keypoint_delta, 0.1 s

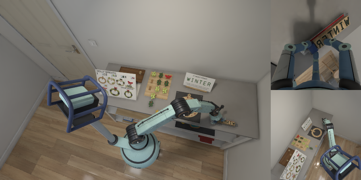R 479 1381 394, 37 92 -10, 15 -17 -97, 38, tips 0 -23 146, 29 17 147, -22 12 146. Base. Camera 2266, -15 87 47, 99 17 0

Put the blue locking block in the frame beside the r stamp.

R499501500498503512502498487t500488498i502501500m492506499 B500500500
